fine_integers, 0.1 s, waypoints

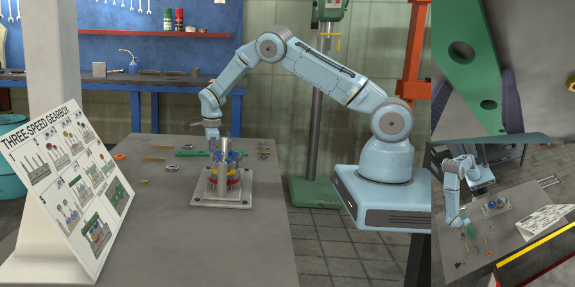R 597 -280 13, 0 -1 -100, 16 -99 1, 62. Base. Camera 494 1226 448, 6 -96 -26, -100 -6 2
59748,-28031,1310,31228,2498,-23,6158,0,0,0

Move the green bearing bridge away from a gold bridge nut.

59846,-28273,2883,31370,2508,12,6158,-17,-26,-1
